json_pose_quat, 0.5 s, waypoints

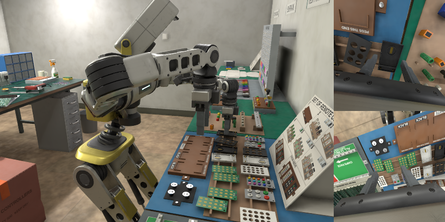R 380 -192 1020, 0 0 -100, 0 100 0, 62. L 410 268 841, 0 0 -100, 0 100 0, 65. Base. Camera 518 -908 1300, -32 90 -30, 94 33 -1
{"right": {"position": [0.380, -0.192, 1.020], "rotation": [0.001, -0.001, 1.000, 0.002], "gripper": 0.062}, "left": {"position": [0.410, 0.268, 0.841], "rotation": [0.001, 0.002, -1.000, 0.002], "gripper": 0.065}, "base": [0.000, 0.000, 0.000]}

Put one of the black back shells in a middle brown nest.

{"right": {"position": [0.369, -0.303, 0.884], "rotation": [-0.002, 0.004, 1.000, 0.000]}, "left": {"position": [0.410, 0.268, 0.842]}, "base": [0.000, 0.000, -0.001]}
